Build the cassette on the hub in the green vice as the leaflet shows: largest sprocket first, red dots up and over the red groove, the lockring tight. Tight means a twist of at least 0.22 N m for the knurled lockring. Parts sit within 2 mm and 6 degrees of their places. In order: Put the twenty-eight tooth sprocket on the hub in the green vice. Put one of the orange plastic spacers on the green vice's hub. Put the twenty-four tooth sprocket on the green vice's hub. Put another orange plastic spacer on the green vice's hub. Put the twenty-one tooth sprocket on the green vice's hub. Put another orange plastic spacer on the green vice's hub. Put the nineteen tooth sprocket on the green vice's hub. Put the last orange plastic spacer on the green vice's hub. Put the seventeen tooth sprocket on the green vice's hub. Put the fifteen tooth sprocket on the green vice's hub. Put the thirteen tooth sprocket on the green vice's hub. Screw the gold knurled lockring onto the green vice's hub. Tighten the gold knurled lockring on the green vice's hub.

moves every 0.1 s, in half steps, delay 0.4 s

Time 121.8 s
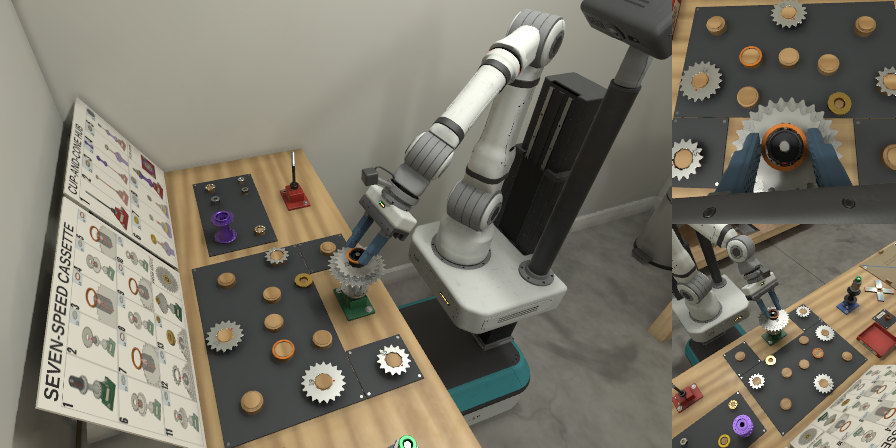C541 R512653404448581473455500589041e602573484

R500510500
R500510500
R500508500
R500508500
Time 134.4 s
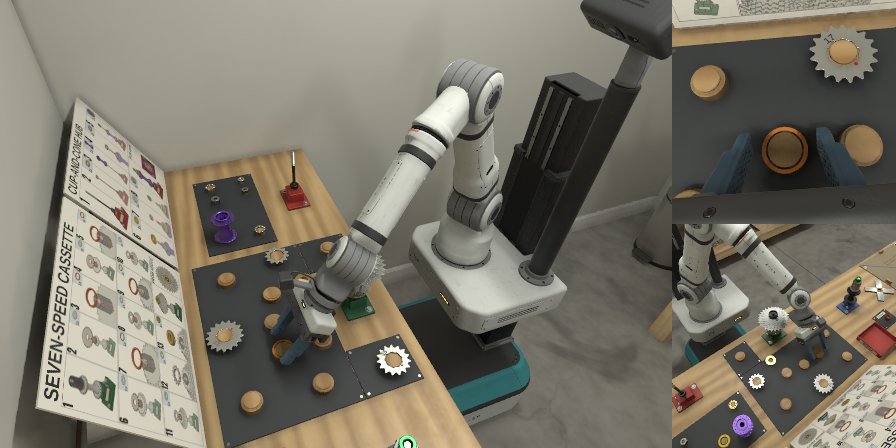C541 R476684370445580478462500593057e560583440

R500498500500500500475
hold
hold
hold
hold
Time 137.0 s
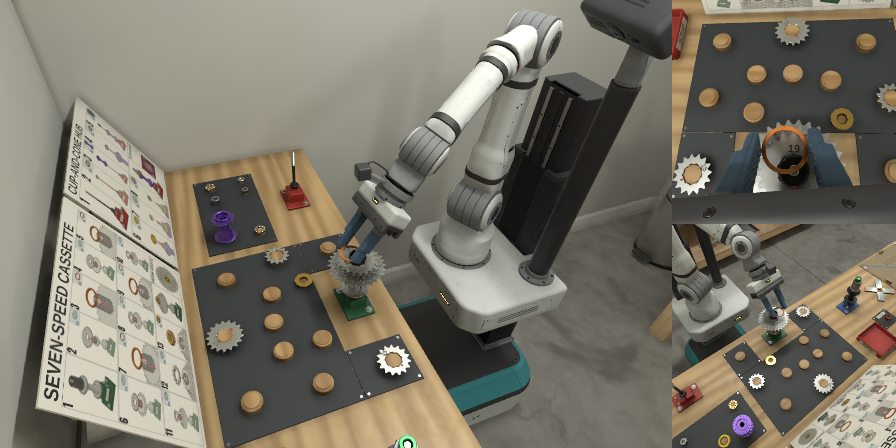C541 R509648402447580473455500589042e601573484

hold
hold
hold
R498502498
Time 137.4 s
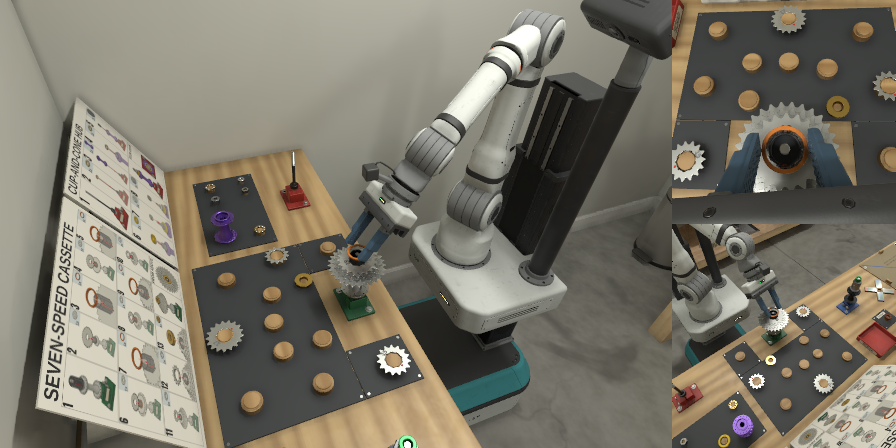C541 R511651404447580473455500589042e602573485

R498504498
R498506500
R500506500
R500504500
R500504500
R500504500
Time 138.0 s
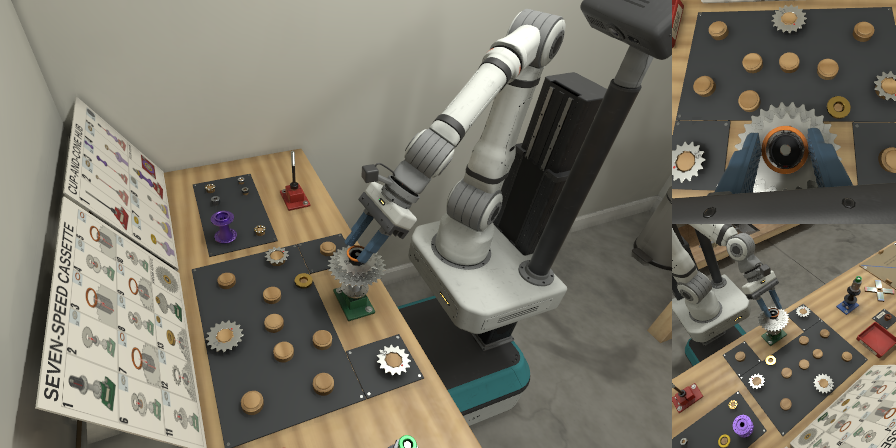C541 R511651404447580473455500589042e602573485

R500506500
R500508500
R500508500
R500508500
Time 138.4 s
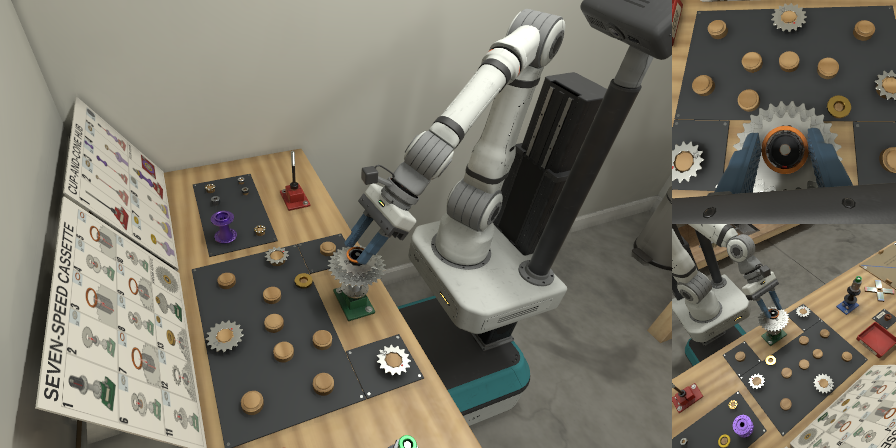C541 R511652404447580473455500589042e602573484

R500508500
R500508500
R500508500
R500508500
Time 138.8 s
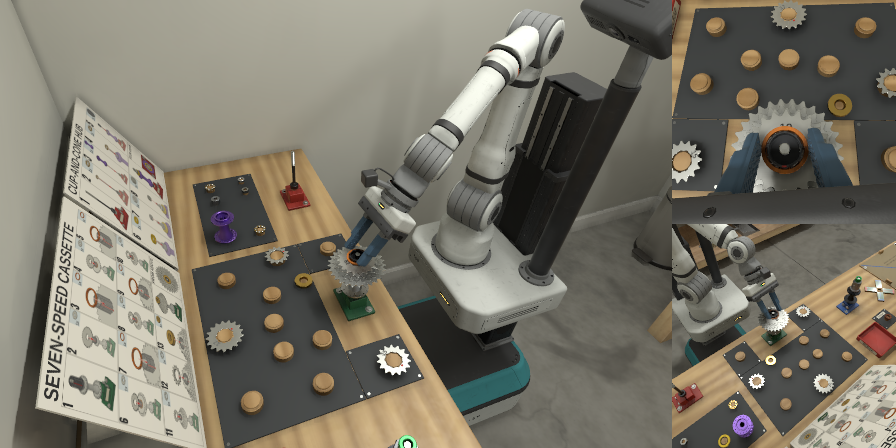C541 R511654404447580473455500589042e601573484

hold
R500504500
hold
hold
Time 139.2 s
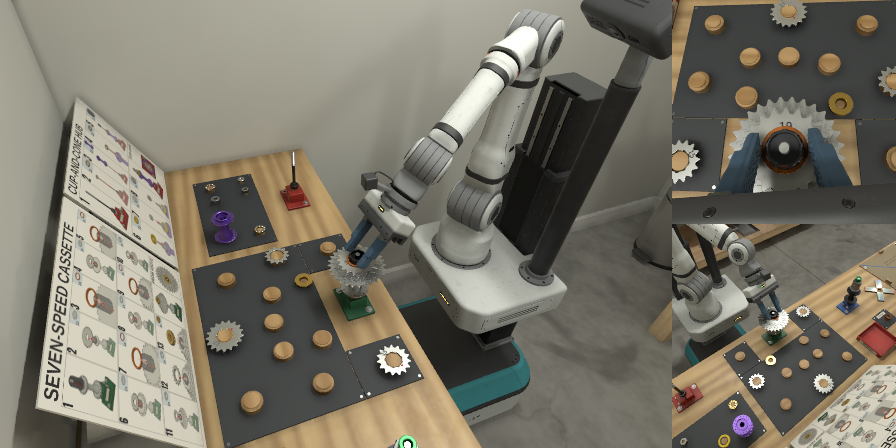C541 R511655404447580473455500589042e601573483

R500502500500500498510
R500500500500500498512
hold
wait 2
R496496500
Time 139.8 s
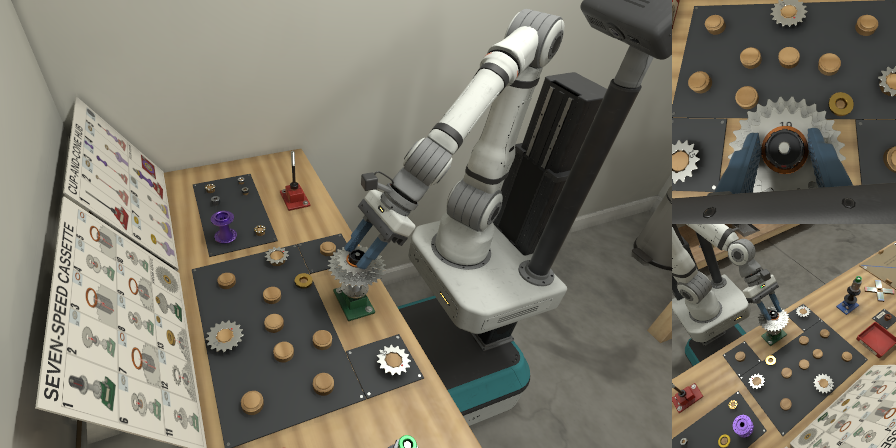C541 R511655404447580473455500589053e601573483

R483488492
R463482485500502502500
R436488474500504502500
R415500467500506502509
R401512459500506500500
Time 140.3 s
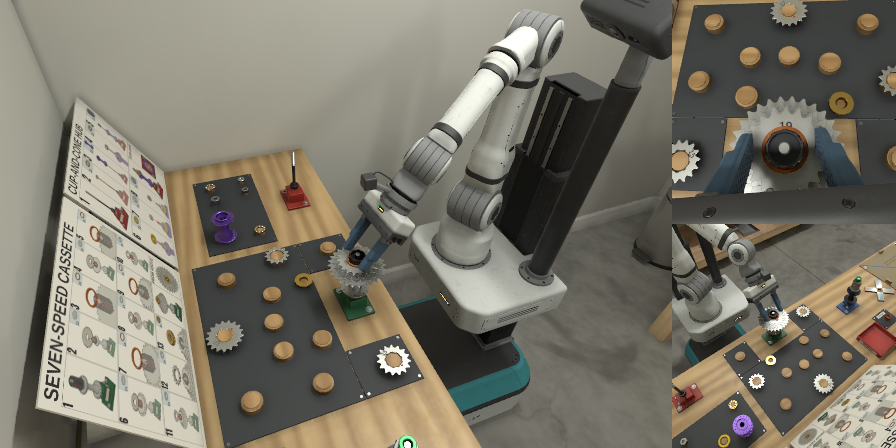C541 R511655404447580473455500589054e600573483

R399518459500508502520
R399522459500508502500
R401526459500508502521
R401530459498506502500
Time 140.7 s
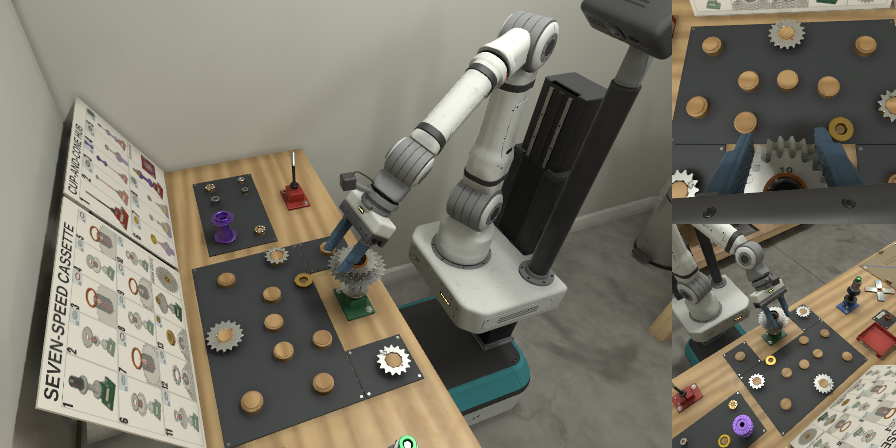C541 R496654398446580475458500591054e589572471

R405534462498506504505
R407536462500508504500
R413540464500508504500
R424540469498506502500
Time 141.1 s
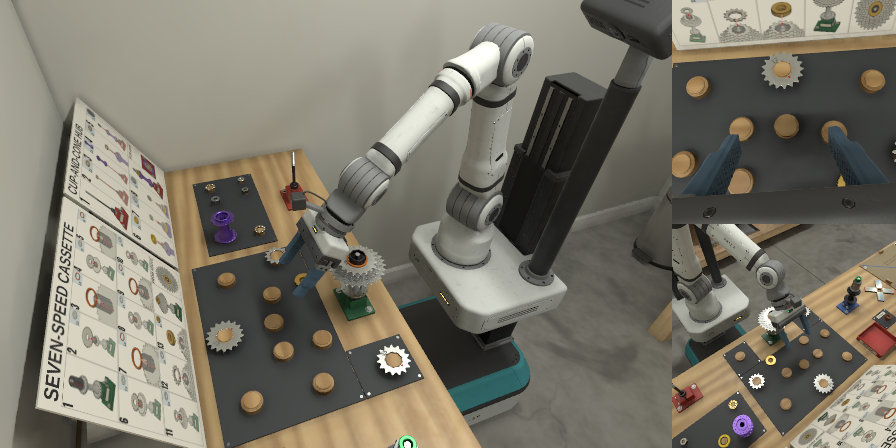C541 R475659389444580478463500593085e571575456

R436538474498504502500
R454536480500504502500
R467534485500504502500
R483526492
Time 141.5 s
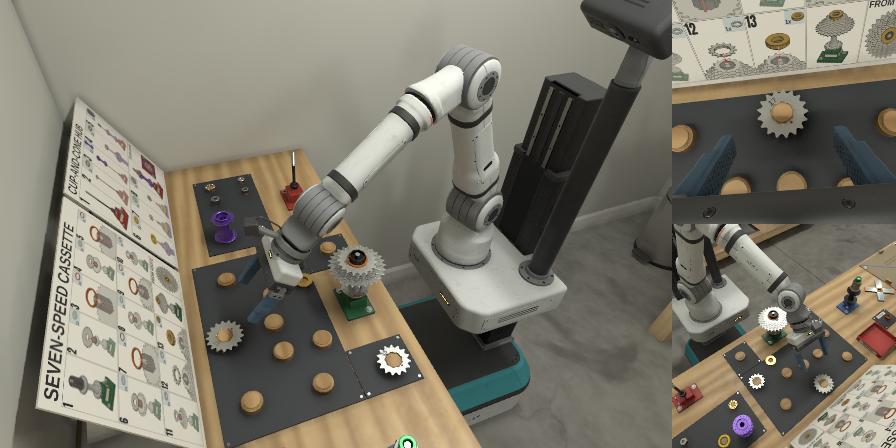C541 R456667382442579480467500594087e556583445

R490518497
R498510500
hold
hold
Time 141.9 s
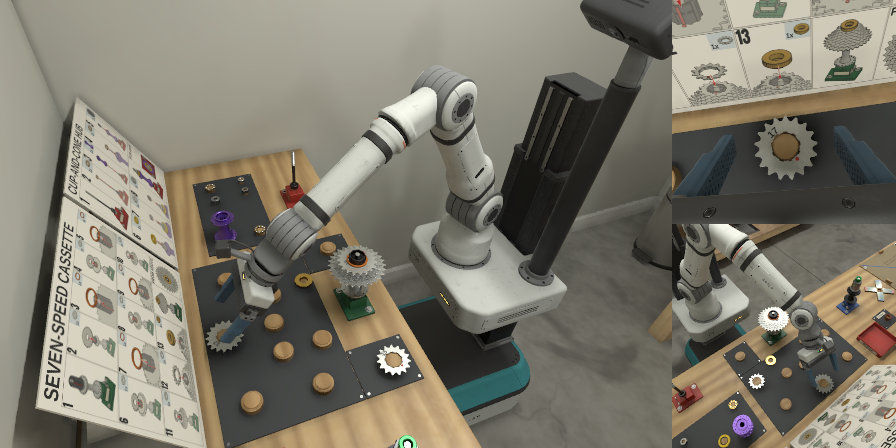C541 R447675378441579481470500595087e548588440

hold
R500512500
R500524500
R500530500
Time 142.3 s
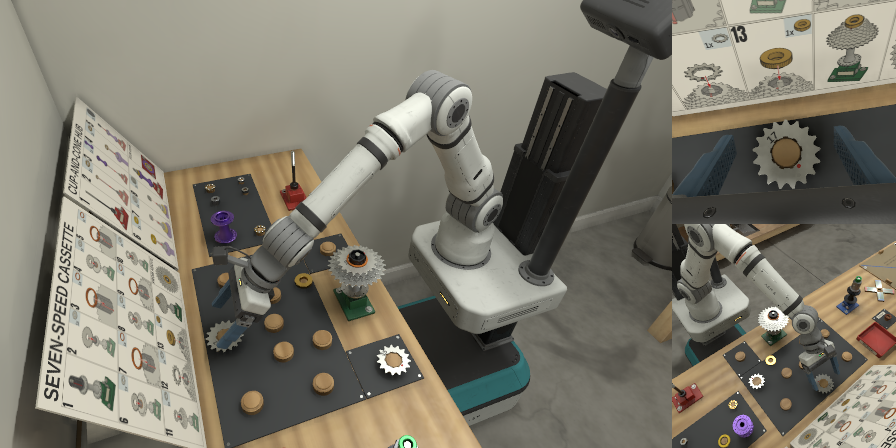C541 R447677378441579481470500595087e547588440

R500528500
R500522500
R500518500
R500512500
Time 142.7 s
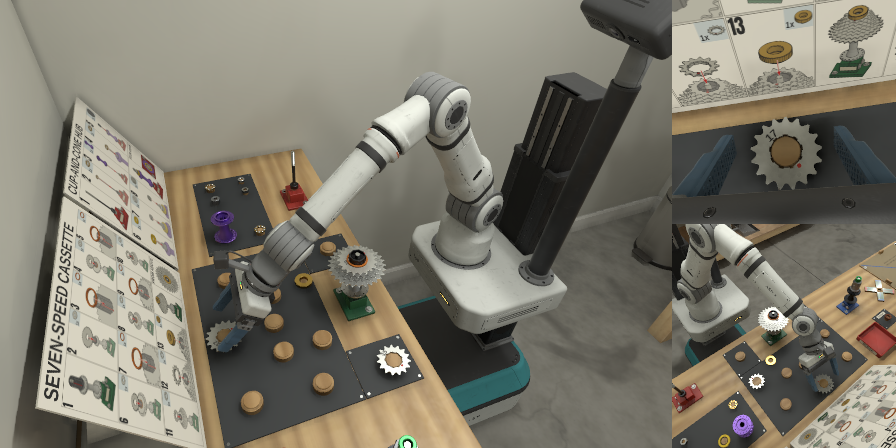C541 R446681378441579481470500595087e546589439

R500508500
hold
hold
R500498500500500500473
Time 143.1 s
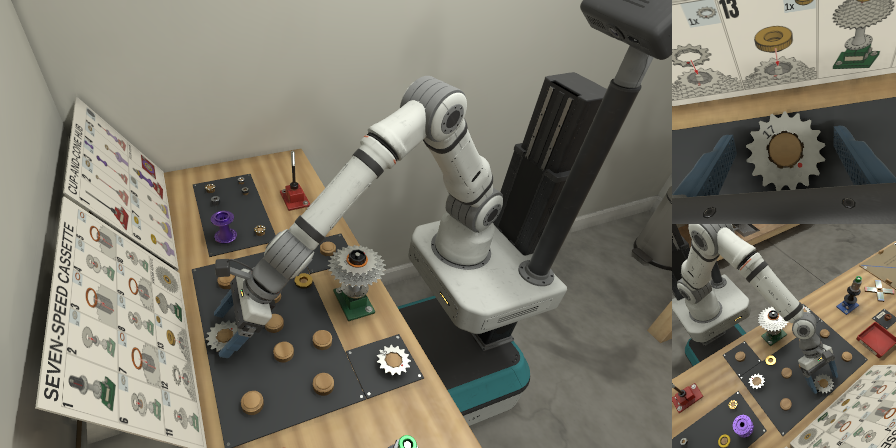C541 R446685378441579481470500595087e545591438

hold
hold
hold
hold
hold
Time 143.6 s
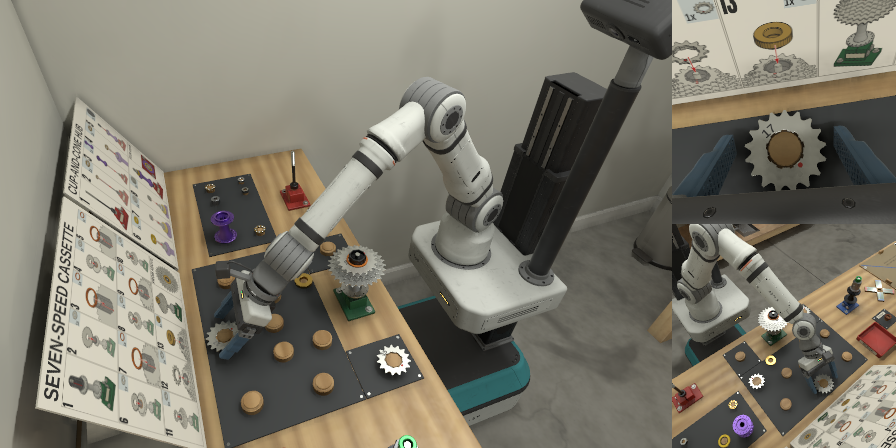C541 R446685378441579481470500595084e545591437

hold
R500494502
R502486502
R510466505500504500500
R521446508500510500500
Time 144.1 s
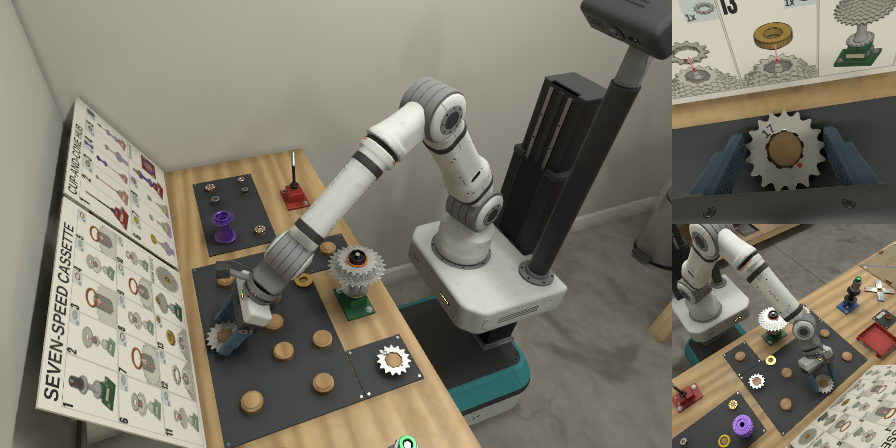C541 R446685378441579481470500595069e545591437

R543430518500516500500
R564424528500522500500
R581426535500524500500
R589434538500526500500
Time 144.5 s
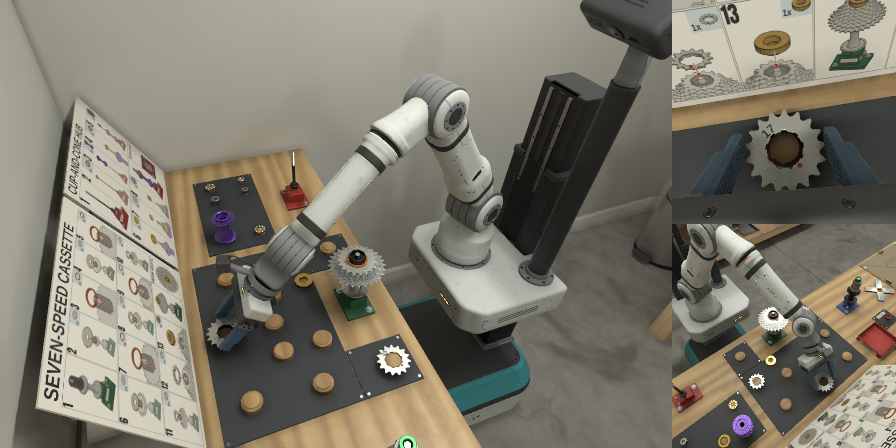C541 R448679379440579483473500596069e548588439

R593442540500526500500
R597448540502526500500
R599454543502526498500
R601458545500526498500
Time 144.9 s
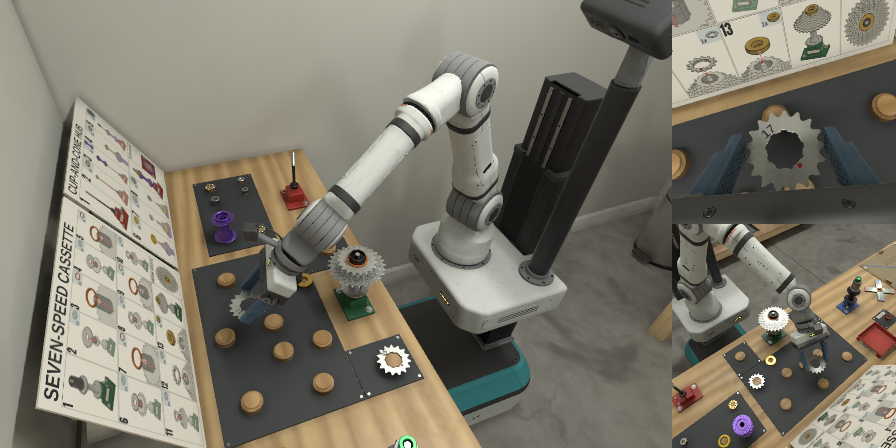C541 R464664385438578493489501599069e563580447

R603464545500526498500
R601468543500524498500
R591478538502522498500
R581488535502520498500
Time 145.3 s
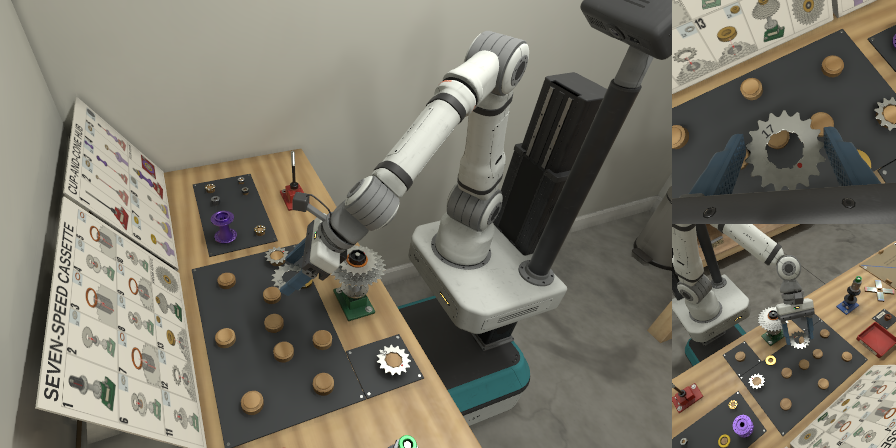C541 R484654394438578504508500600069e578574457

R566500528500518498500
R552508523500514500500
R533514513
R518514506500504498500
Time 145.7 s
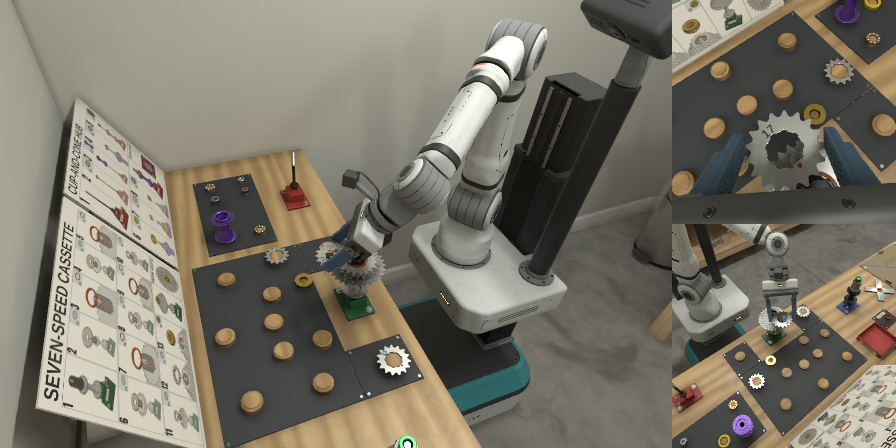C541 R503648402439578514523500597069e588572467

R506510503500502498500
hold
hold
hold
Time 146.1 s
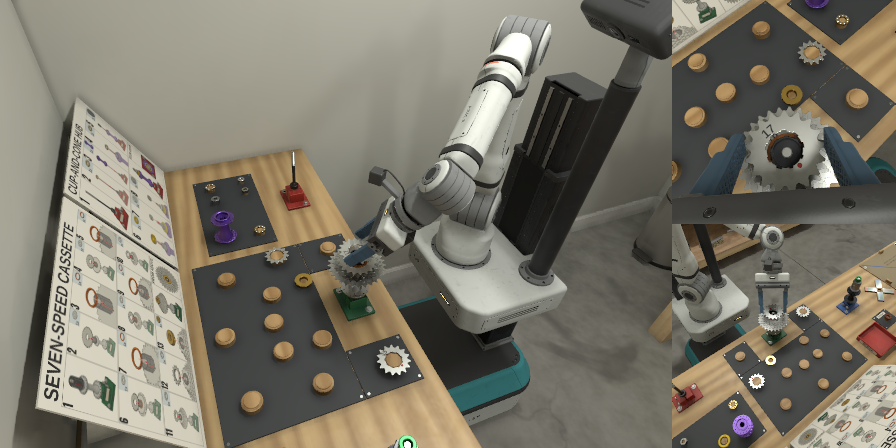C541 R511650405441578518530500596069e590572470

R498502498
R498504498
R498504498
R500504500
R500506500
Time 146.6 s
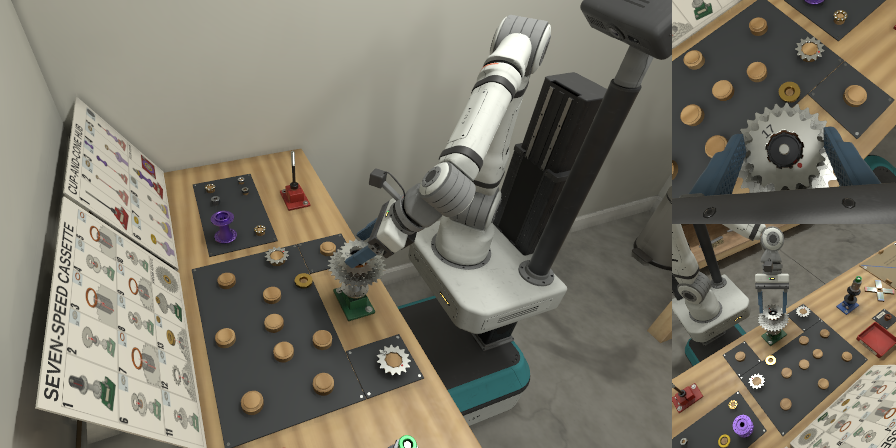C541 R511651405441578519530500595069e590572470

R500506500
R500504500
R500504500
R500506500
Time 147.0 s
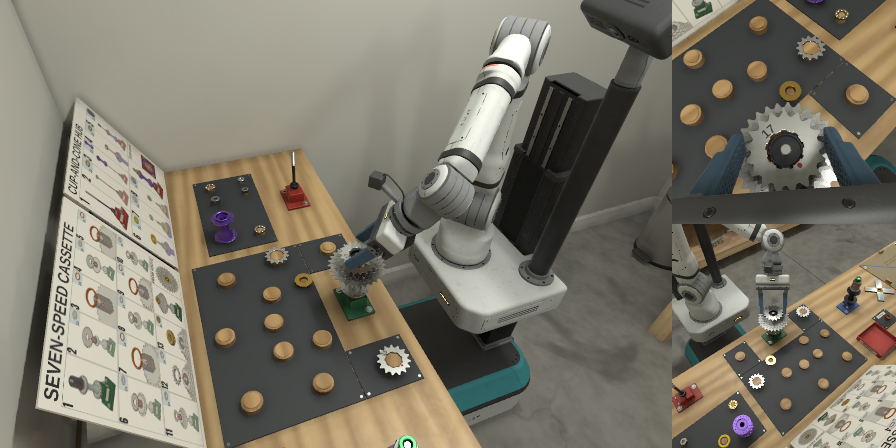C541 R511652405441578519530500595069e589572469

R500508500
R498510500
R498510500
R500508500
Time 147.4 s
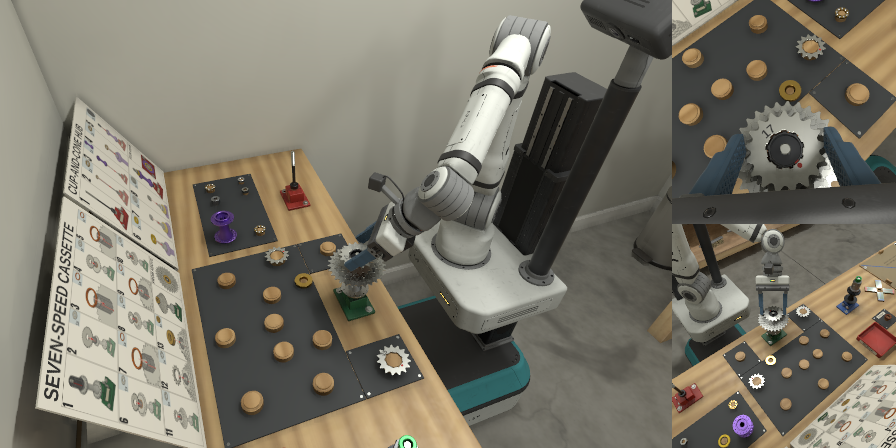C541 R511653405441578519530500595069e589572469

R500506500
R500504500
R500504500
hold
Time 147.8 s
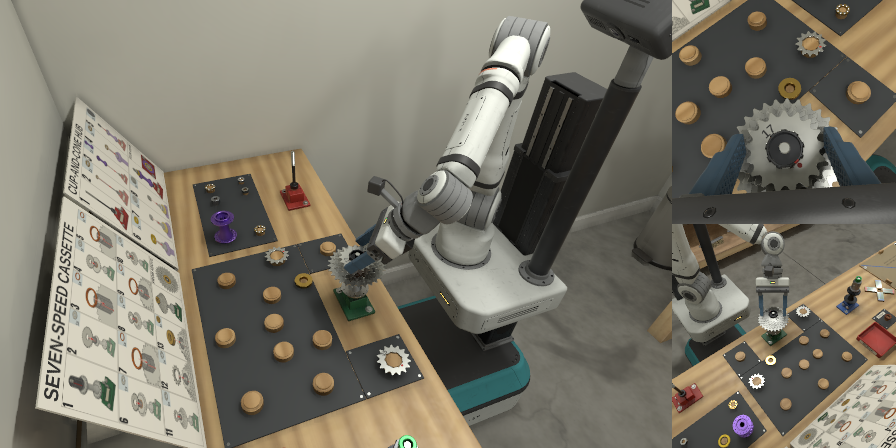C541 R511655405441578519530500595069e589572468

hold
R500502500500500500510
R500500500500500500513
R498498498
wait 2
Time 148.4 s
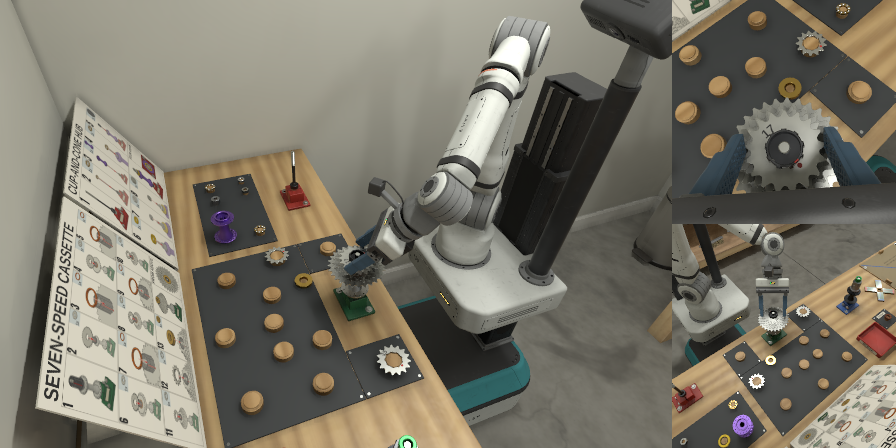C541 R511655405441578519530500595069e589572468

R502496500
R507478491500502498500
R512464475500504498500
R525476446498506498500
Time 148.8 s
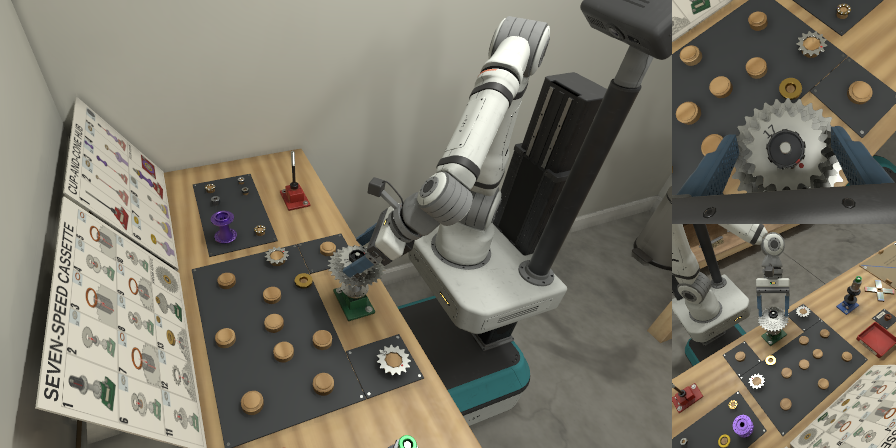C541 R511655405441578519530500595082e589572468

R537500421498508496497
R544526407498510496500
R544544407499512494500
R542556413499510494500
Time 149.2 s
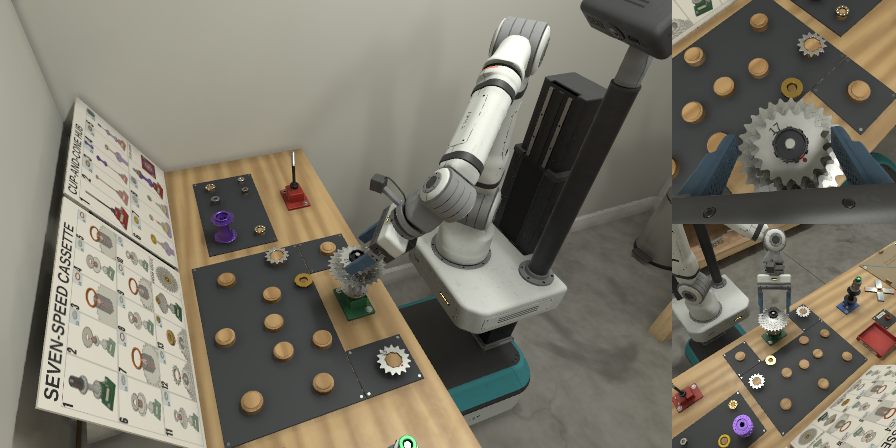C541 R513651401442579520532500595082e588572466

R537562419496510496500
R532562432496508496500
R525560446498508496500
R517552461498506496500
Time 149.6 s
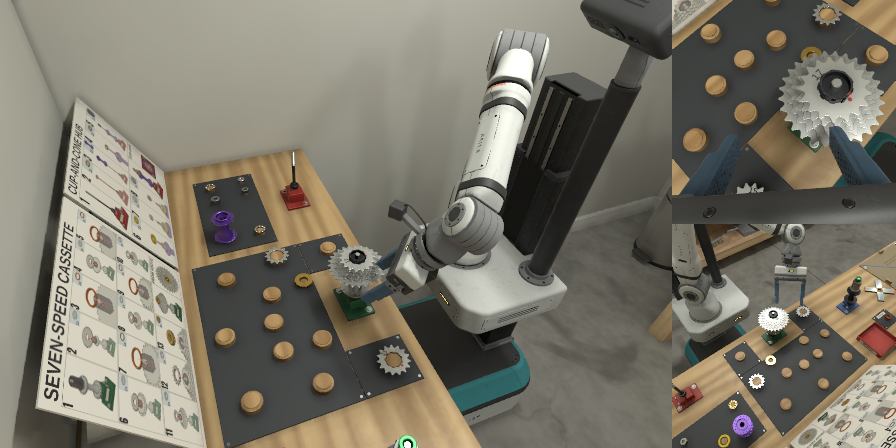C541 R522657382446581523539500592079e583575448

R512546475498504498500
R507532489498502498500
R503522494
R500510498
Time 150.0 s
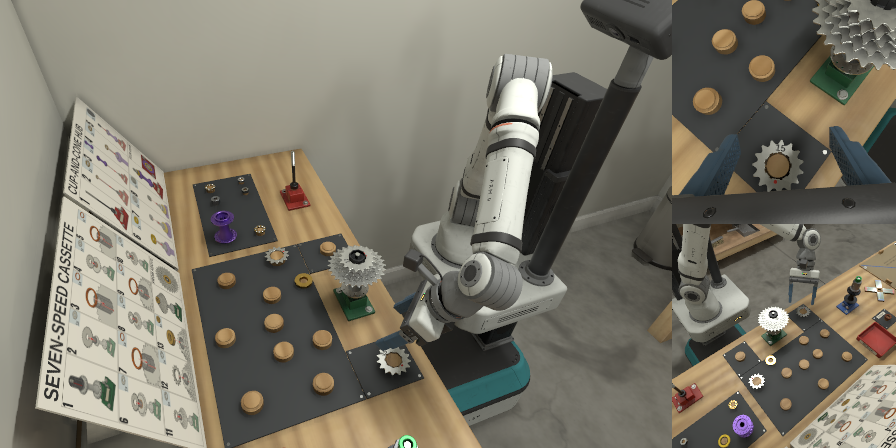C541 R528671368450583526545499589079e580581434

hold
hold
hold
R500514502
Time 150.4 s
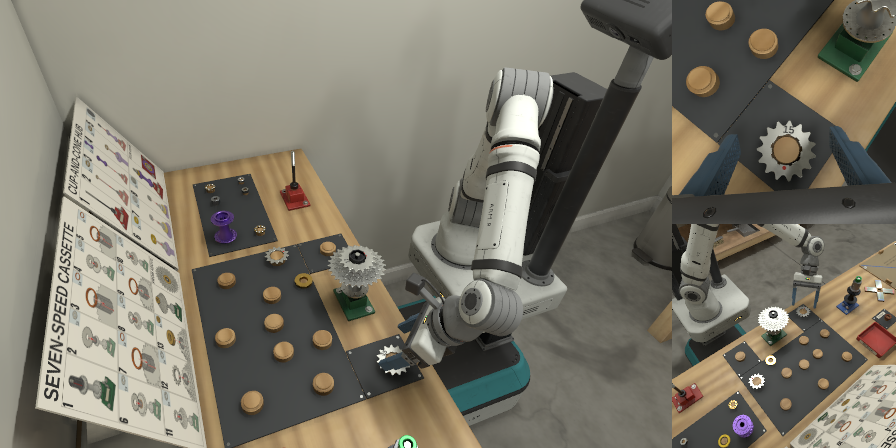C541 R529676366451583526546500589079e580582431

R500526502
R498532502
R500528500
R500522500
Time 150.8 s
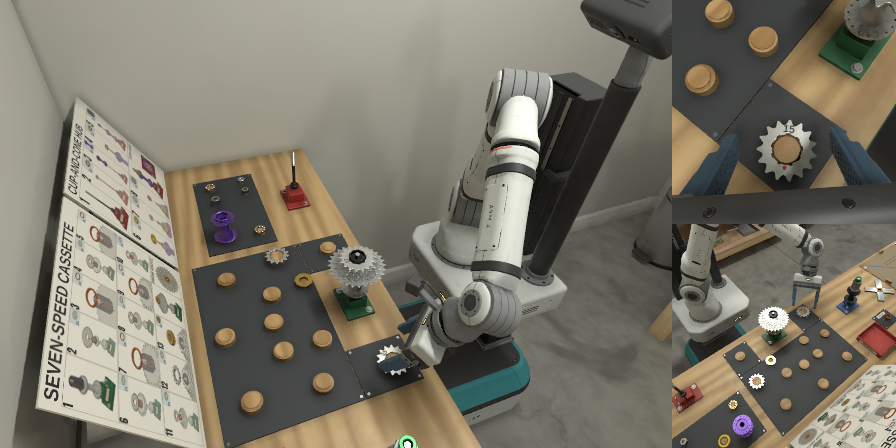C541 R529677367451583525546500589079e579582430

R500518500
R500512500
R500506500
hold
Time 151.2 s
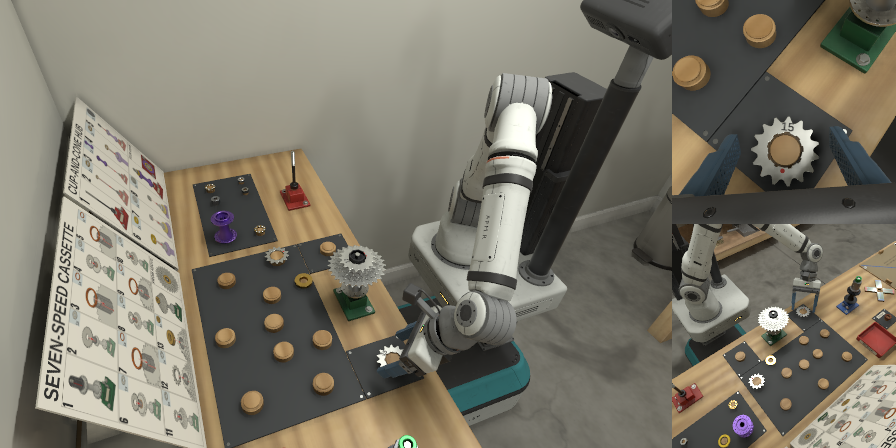C541 R529683367451583526546500589079e579584428

R500500500500500500473
hold
hold
hold
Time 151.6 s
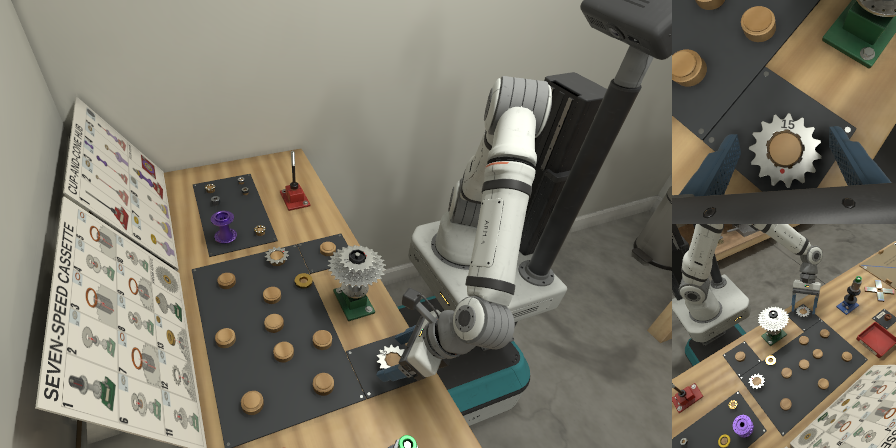C541 R529685367451583526546500589079e578584427

hold
hold
hold
R500494500
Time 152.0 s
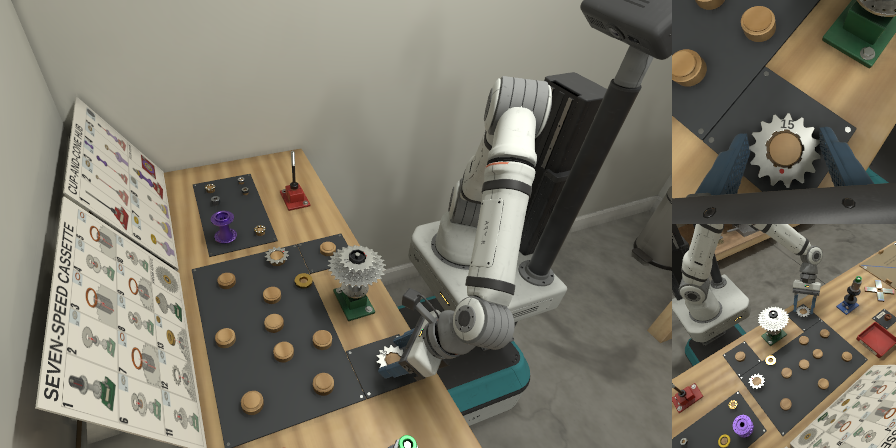C541 R529685367451583526546500589062e578584427

R500488502
R500472502500494500500
R498456504500486500500
R495440512500476500500
R490434519500468500500
R486432527500464500500
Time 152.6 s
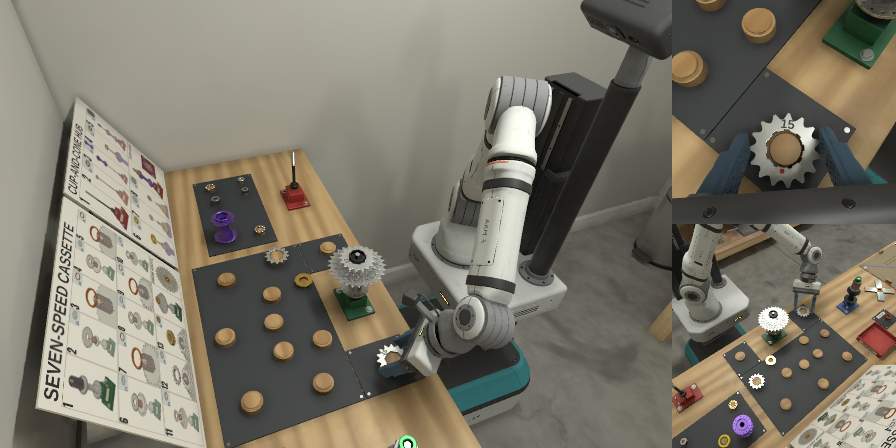C541 R529683367451583525545500589061e579583429

R483434533500462500500
R478438540500462502500
R478444546500462502500
R476450550500462500500
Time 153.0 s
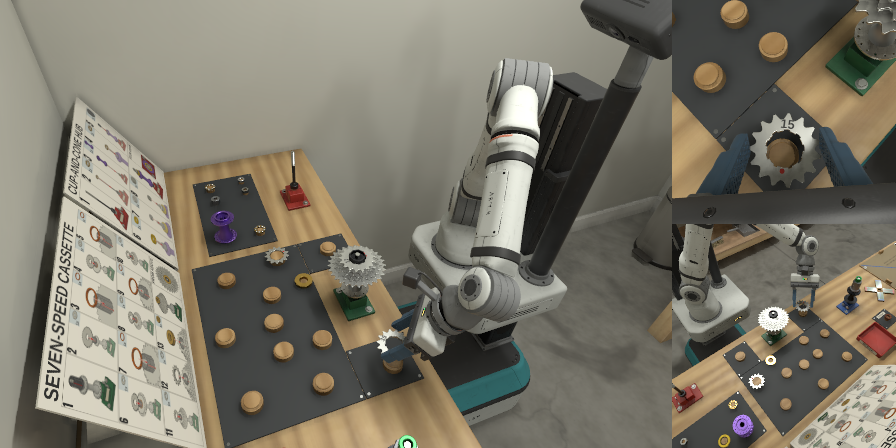C541 R527671370447583515528500596061e582577442

R475454552500462500500
R473458556500462500500
R473462558500462500500
R473468560500464500500
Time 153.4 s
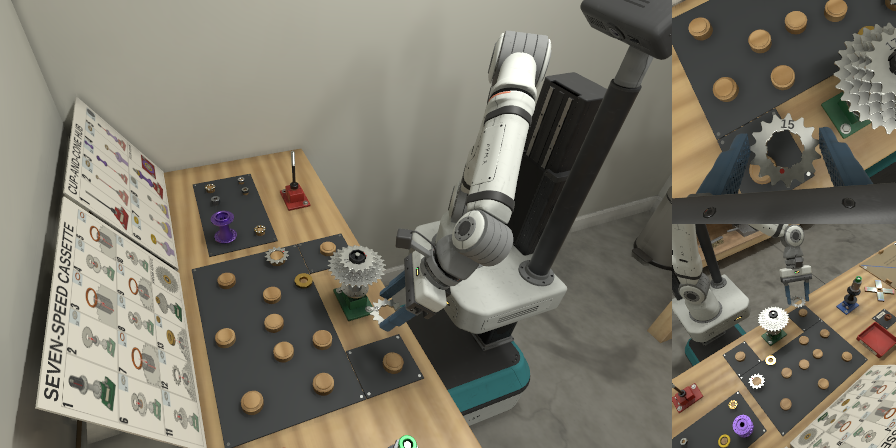C541 R522657380445583498497500600061e587573461

R473476558500464500500
R475486554502468500500
R478496546502474500500
R483504535500478502500
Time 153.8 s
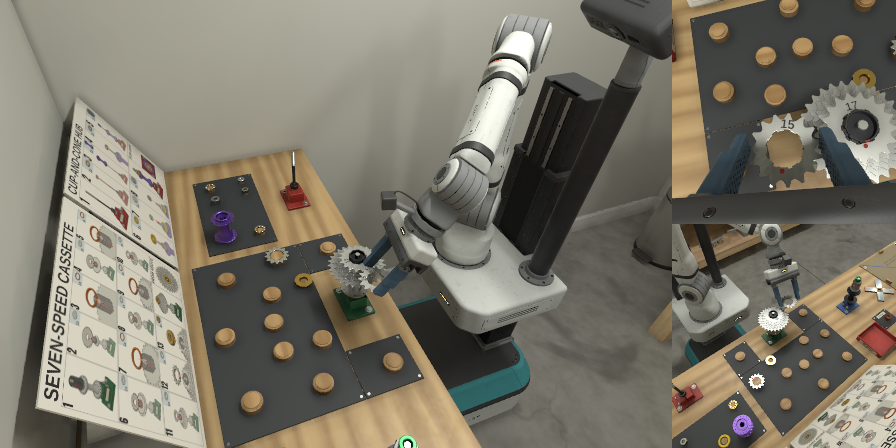C541 R517650390447583484472500596061e594572478

R488512525500482502500
R493514515500490500500
R497516508502494500500
hold
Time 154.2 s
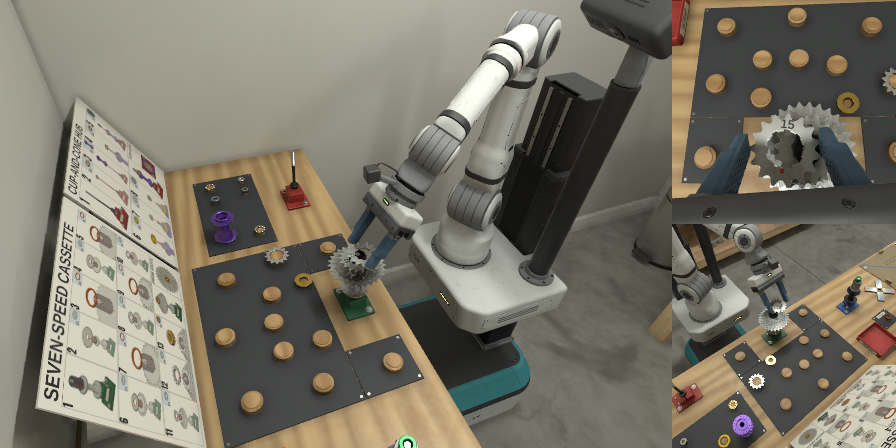C541 R512648401452583473451500587061e601573484

R500502500500500500500
R500500500
hold
hold
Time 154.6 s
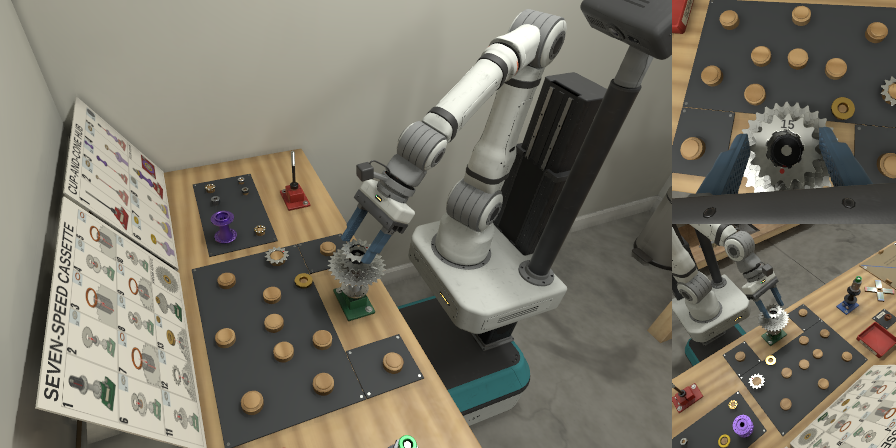C541 R511650404453583470446499584061e602573484

R500502500
R500504500
R502506500
R502506500
R500506500
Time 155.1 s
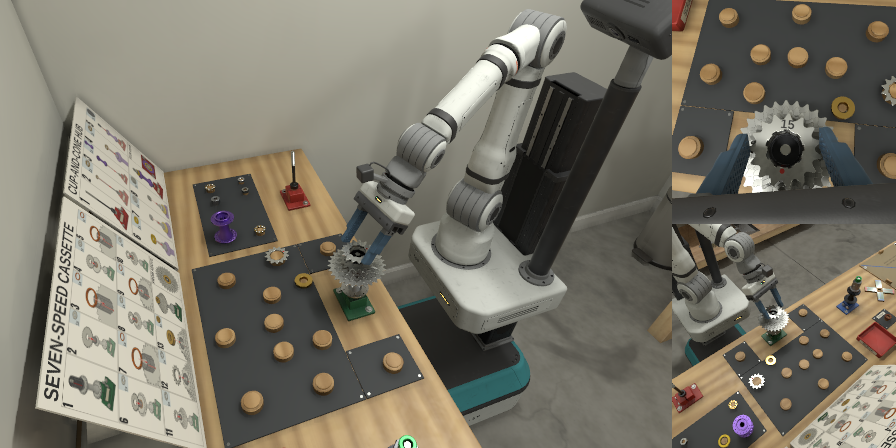C541 R511651404453583470446500584061e602573484

hold
R500504500
R500504500
R500506500
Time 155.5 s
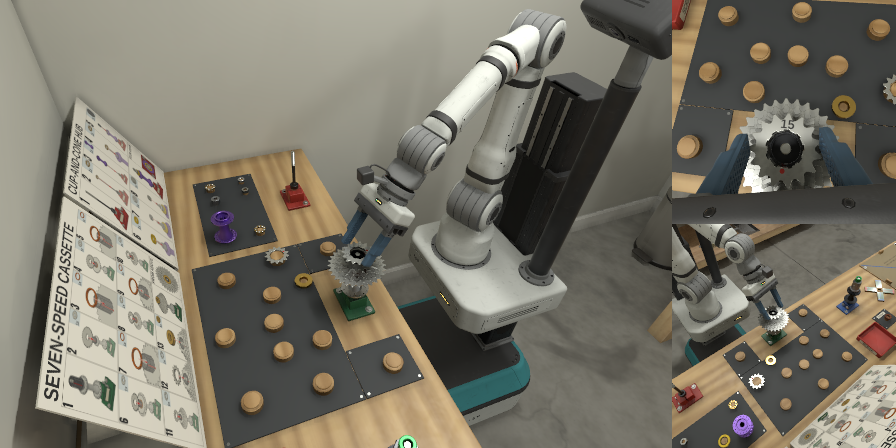C541 R511652404453583470446500584061e602573483

R500506500
R500506500
R500506500
R500506500
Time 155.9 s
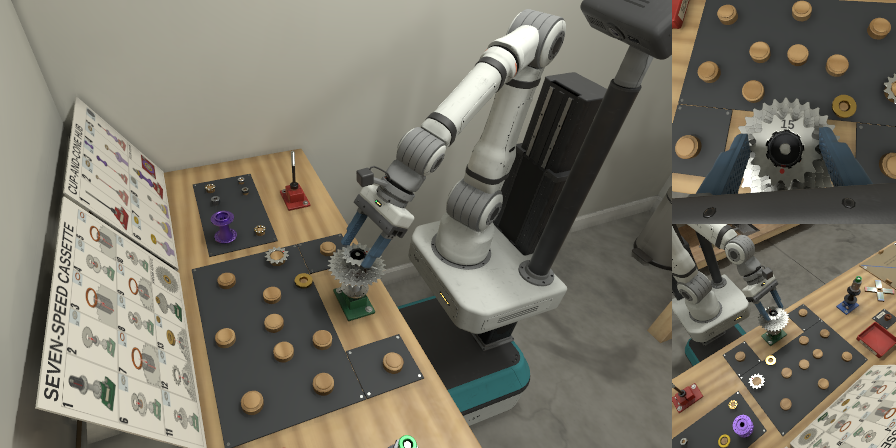C541 R511653404453583470446500584061e601573483

R500506500
hold
R500504500
hold
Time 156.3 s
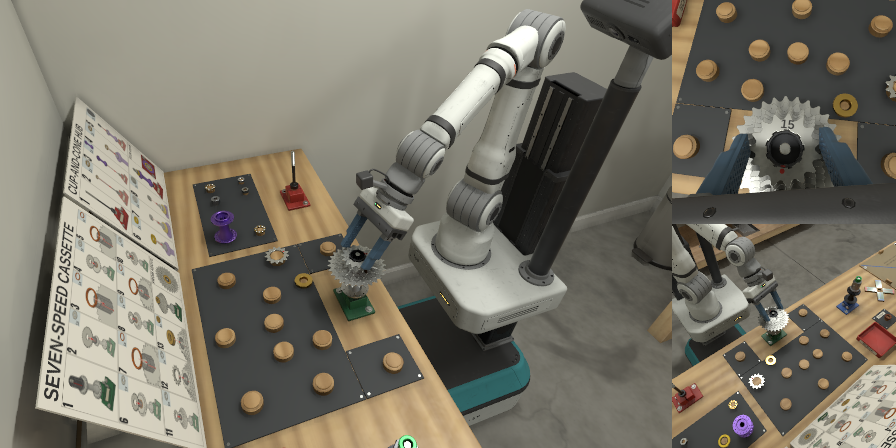C541 R511654404453583470446500584061e601573483

hold
R500502500500498498510
R500500500500498498513
R500500500500500500500
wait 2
R498496502
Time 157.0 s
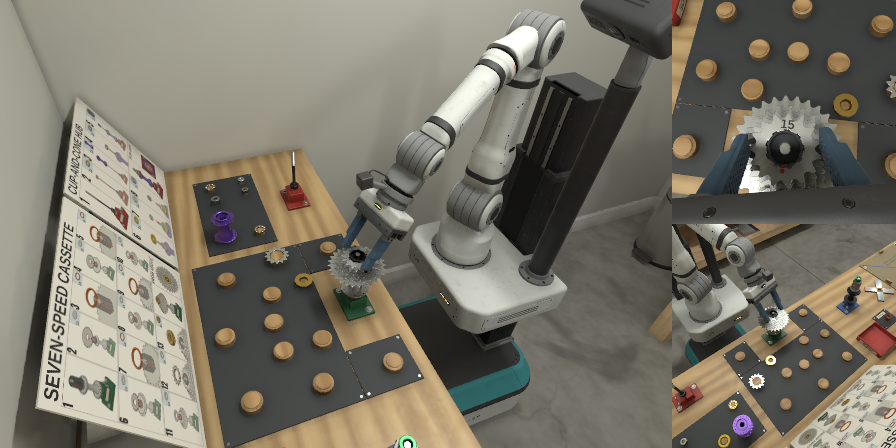C541 R511654404454583470446500584064e601573483

R489480507500504500500
R477466516500510500500
R451472534500520500500
R425492550500526500500
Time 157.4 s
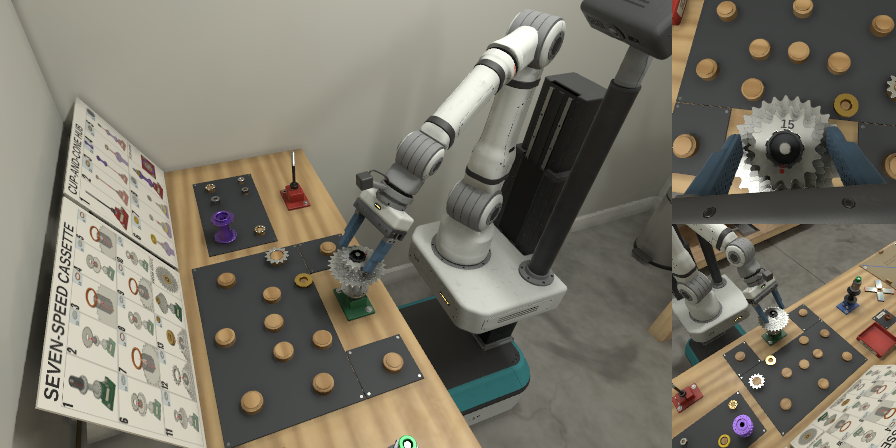C541 R511655404453583470446500584074e601573483

R413514559500530500500
R410528561500532502497
R412542561500532502500
R413548559502532502500
